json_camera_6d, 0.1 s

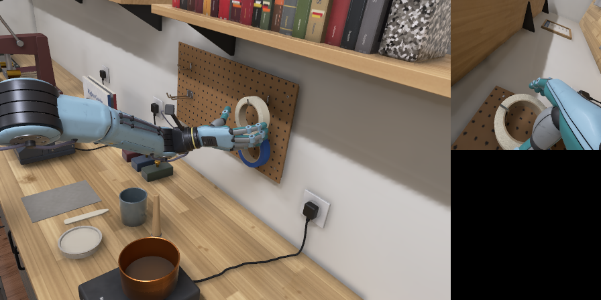R 56 -89 924, 76 -51 41, 63 41 -66, 96, tips 15 -25 116, 21 118 117, 4 119 118, -13 119 115, -28 112 97. Camera 712, 9 -89 -46
{"arm": {"position": [0.056, -0.089, 0.924], "rotation": [-0.174, -0.756, -0.631, 0.632, 0.405, -0.661], "gripper": 0.096, "thumb": [0.015, -0.025, 0.116], "index": [0.021, 0.118, 0.117], "middle": [0.004, 0.119, 0.118], "ring": [-0.013, 0.119, 0.115], "little": [-0.028, 0.112, 0.097]}}

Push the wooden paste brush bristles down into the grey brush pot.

{"arm": {"position": [0.017, -0.082, 0.893], "rotation": [-0.151, -0.776, -0.612, 0.643, 0.393, -0.657], "gripper": 0.096, "thumb": [0.015, -0.019, 0.119], "index": [0.021, 0.107, 0.124], "middle": [0.004, 0.108, 0.124], "ring": [-0.013, 0.108, 0.121], "little": [-0.028, 0.103, 0.103]}}
